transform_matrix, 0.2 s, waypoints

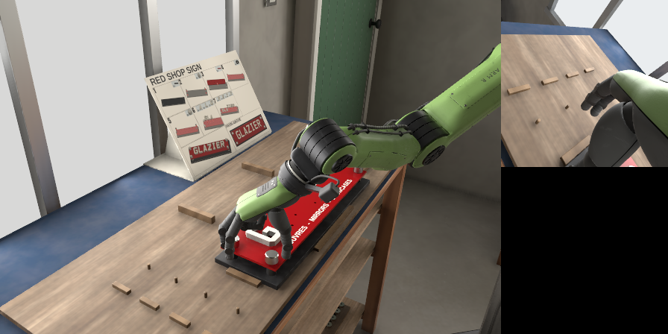R 612 -508 107, 0 0 -100, 52 -86 0, 81, tips 15 -1 124, 24 95 126, 7 95 125, -10 40 66. Base. Camera 1126 -180 579, -74 -50 -45, -56 83 1
matrix: 0.856 0.517 -0.002 0.612 0.517 -0.856 0.001 -0.508 -0.001 -0.001 -1.000 0.107; gripper: 0.081; thumb: 0.015 -0.001 0.124; index: 0.024 0.095 0.126; middle: 0.007 0.095 0.125; ring: -0.010 0.040 0.066
base: 0.000 0.000 0.000

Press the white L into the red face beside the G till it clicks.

matrix: 0.856 0.516 -0.006 0.612 0.516 -0.856 -0.001 -0.509 -0.005 -0.002 -1.000 0.105; index: 0.023 0.094 0.126; middle: 0.007 0.096 0.125
base: -0.023 0.001 -0.049
